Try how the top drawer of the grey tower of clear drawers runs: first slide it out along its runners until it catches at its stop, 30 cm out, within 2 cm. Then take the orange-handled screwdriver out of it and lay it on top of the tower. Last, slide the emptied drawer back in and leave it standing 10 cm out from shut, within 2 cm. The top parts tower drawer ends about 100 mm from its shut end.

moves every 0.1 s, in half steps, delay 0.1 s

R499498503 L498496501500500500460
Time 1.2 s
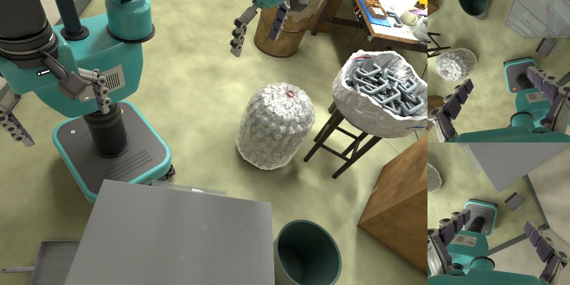C554 R448597323500600500423500436116e383515406 L536590387500600500423500436116e458516460

R507504512500498500500 L497504492495498504460
R521516529500496500500 L495518481489498510460
R540532552500492500500 L493534464481496518460
R556546571500488500500 L491548450474494522465
R566556583500486500500 L490556442469492526500
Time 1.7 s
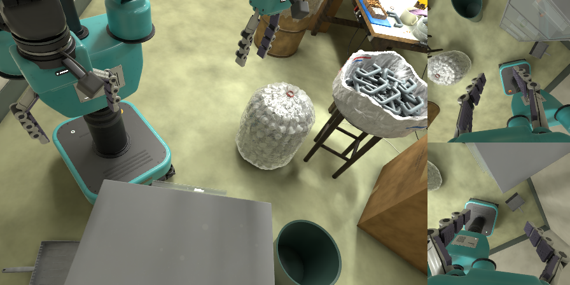C554 R453601329500600500425500434116e383515407 L535594383493600493424490435061e460517459

R568558588500486500500 L488558438466490529500
R570560589502486499500 L488558436466490529500
R570560589502486499500 L488558436464492530500
R570558588501486497500 L488558436464492530500
R567558586501486497500 L490558436464492530500
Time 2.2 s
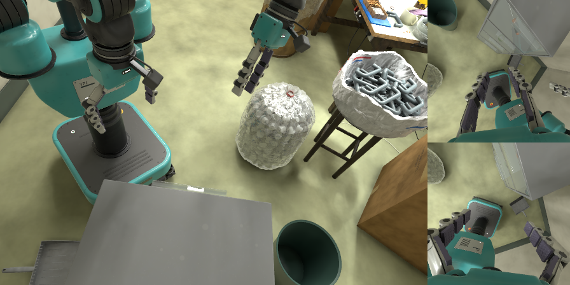C554 R468614347499600500432499426116e387515407 L533607369474591468434459437046e468520453

R559550576501488497500 L490558436466490529500
R548540561502490499500 L490558436466490529500
R529524539 L488558436466492529500
R513510519 L488558436466492529500
L488558436466492529500
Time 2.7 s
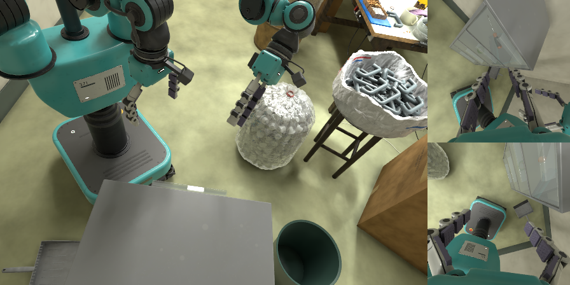C554 R480624361500600500438499422116e395517406 L531621354458572444451430448046e481527446

L490558436466492529500
L490558438466492529500
L490558438466490529500
L488558438466490529500
L488556438468492529500
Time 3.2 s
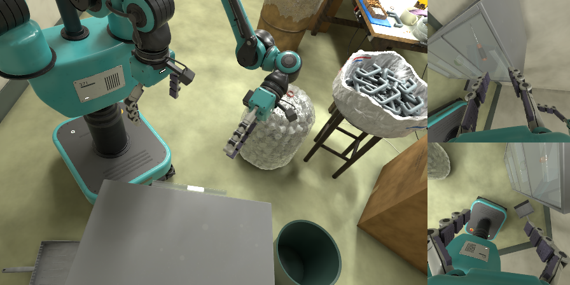C554 R480624361500600500438500421116e395517406 L529634340449544426472410466046e495542436

L489550446471494525500
L493538458478494521500
L494524472486496514500
hold
hold
